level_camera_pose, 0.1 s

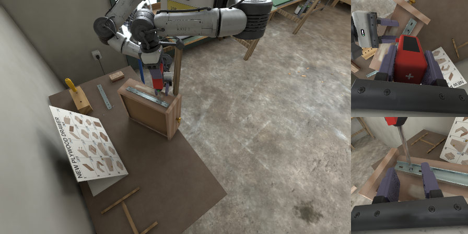R -39 614 529, -5 19 -98, -100 5 7, 40. L -46 444 489, 21 98 -5, -13 -2 -99, 42. Base. Camera 1700, 4 85 53, 100 -5 0
R490654382495519402400505507040 L489611372521598495487498401042 B500500500

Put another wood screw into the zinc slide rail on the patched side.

L489611372520598492465500406032
